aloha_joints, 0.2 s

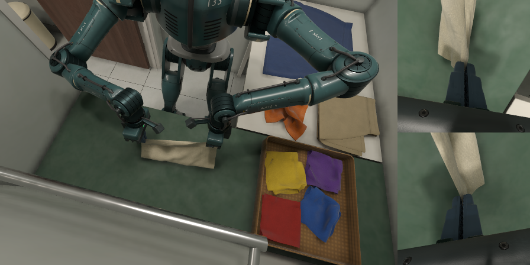R joints 61 34 -66 109 60 -100 -22, 452 -122 885, 17 0 -99, 99 -3 17, 2. L joints 102 38 -111 115 84 -71 -15, 429 132 903, 16 0 -99, -99 4 -16, 2. Torso joints 372. Base. Camera 638 89 1530, -36 -2 -93, -17 99 5
[1.778, 0.665, -1.940, 2.009, 1.459, -1.244, -0.254, 0.02, 1.066, 0.587, -1.145, 1.903, 1.050, -1.751, -0.390, 0.02, 0.372, 0.000, 0.000, 0.000]

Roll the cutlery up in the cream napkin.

[1.775, 0.668, -1.973, 2.058, 1.402, -1.223, -0.192, 0.00, 1.039, 0.607, -1.157, 1.941, 1.014, -1.726, -0.371, 0.05, 0.373, 0.000, 0.000, 0.000]
